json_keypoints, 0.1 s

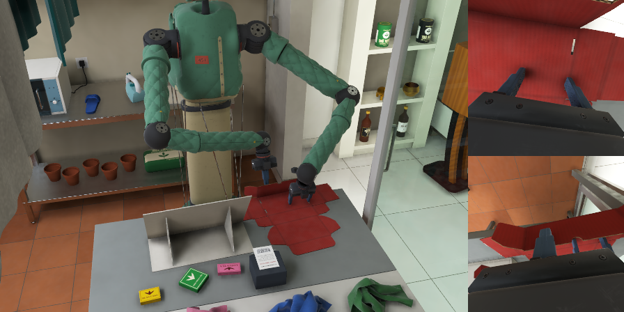R 551 185 844, 32 4 -95, -11 99 0, 0. L 661 315 797, -30 0 -95, -1 100 0, 80. Base. Camera 2221 -291 2138, -82 16 -55, 20 98 -2
{"right": {"points": [512.7, 180.1, 957.7, 552.2, 174.7, 844.1, 550.0, 194.5, 844.1]}, "left": {"points": [697.3, 315.4, 911.4, 660.4, 365.0, 797.1, 661.0, 265.4, 797.1]}, "base": [0.0, 0.0, 0.000]}

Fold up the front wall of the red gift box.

{"right": {"points": [513.0, 146.7, 988.1, 543.2, 142.2, 871.6, 537.6, 161.4, 871.1]}, "left": {"points": [699.5, 316.1, 908.9, 661.8, 365.9, 794.9, 662.4, 266.1, 794.8]}, "base": [0.0, 0.1, 0.000]}
